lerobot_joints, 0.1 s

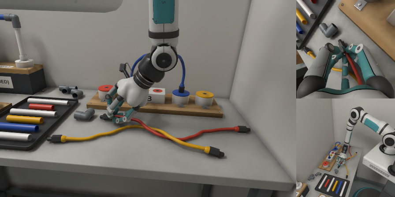R joints -1 65 104 66 39 17, 482 157 26, -12 58 -81, 16 -79 -59, 17, tips 0 -15 145, 12 -4 145, 12 12 146, -11 12 146, -12 -4 145. Torso joints 891. Base. Camera 42 -190 321, 82 42 -39, 47 -88 4
{"j1.pos": -1.5, "j2.pos": 65.3, "j3.pos": 103.9, "j4.pos": 66.4, "j5.pos": 39.3, "j6.pos": 17.0, "grip.pos": 10, "thumb_x.pos": 0.0, "thumb_y.pos": -14.9, "thumb_z.pos": 145.2, "index_x.pos": 12.5, "index_y.pos": -4.1, "index_z.pos": 144.7, "middle_x.pos": 12.3, "middle_y.pos": 11.9, "middle_z.pos": 145.7, "ring_x.pos": -11.5, "ring_y.pos": 12.2, "ring_z.pos": 146.1, "little_x.pos": -12.3, "little_y.pos": -4.2, "little_z.pos": 144.5, "t1.pos": 890.9, "forward.pos": 0.0, "left.pos": 0.0, "turn_left.pos": 0.0}

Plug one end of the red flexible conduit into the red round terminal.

{"j1.pos": -1.5, "j2.pos": 65.3, "j3.pos": 103.9, "j4.pos": 66.4, "j5.pos": 39.2, "j6.pos": 17.0, "grip.pos": 0, "thumb_x.pos": 0.0, "thumb_y.pos": -12.4, "thumb_z.pos": 143.9, "index_x.pos": 9.2, "index_y.pos": -2.8, "index_z.pos": 142.7, "middle_x.pos": 6.0, "middle_y.pos": 8.4, "middle_z.pos": 143.3, "ring_x.pos": -5.5, "ring_y.pos": 7.6, "ring_z.pos": 142.6, "little_x.pos": -7.8, "little_y.pos": -2.8, "little_z.pos": 142.9, "t1.pos": 890.9, "forward.pos": 0.2, "left.pos": 0.2, "turn_left.pos": 0.0}
